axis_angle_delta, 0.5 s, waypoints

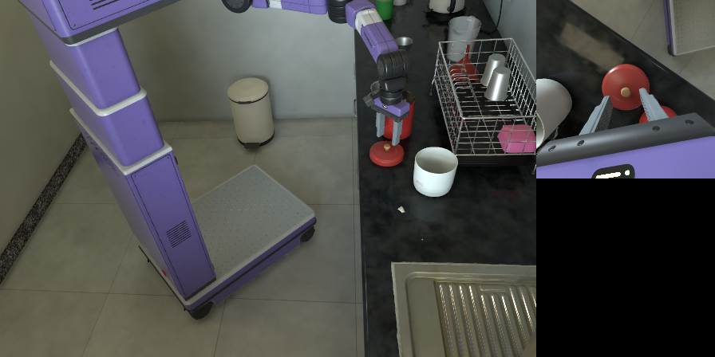R 354 -665 901, 0 0 -100, 0 100 0, 52. Camera -570 -1403 1859, 38 62 -69, 78 -61 -12

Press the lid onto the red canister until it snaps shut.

position: 0.0 0.1 -2.1
